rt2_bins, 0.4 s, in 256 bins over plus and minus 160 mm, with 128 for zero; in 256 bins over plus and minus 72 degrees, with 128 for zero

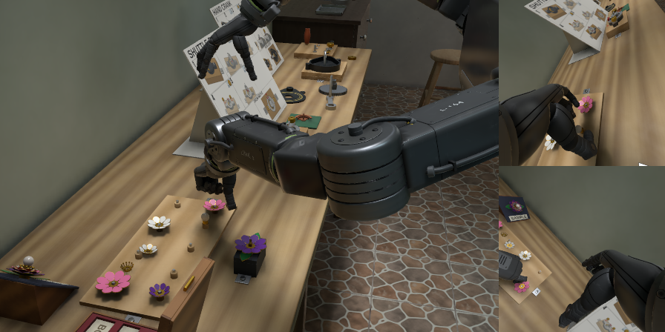R 566 -57 270, 0 0 -100, 100 0 0, 81, tips 13 -10 103, 18 89 104, 3 90 105, -11 90 102, -24 88 86. L 552 68 62, -5 -2 -100, -54 84 1, 30, tips 13 -10 92, 13 -68 92, 5 -36 62, -9 -34 55, -18 -33 50. Base. Camera 375 938 582, 13 -88 -45, -99 -15 1

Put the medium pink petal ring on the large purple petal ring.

0 128 127 128 128 128 128 0 128 128 128 128 128 128 128 128 128 128 128 128 128 128 128 144 104 113 130 125 145 165 128 128 128 128 128 128 128 128 125 128 128 127 128 128 126 128 128 128
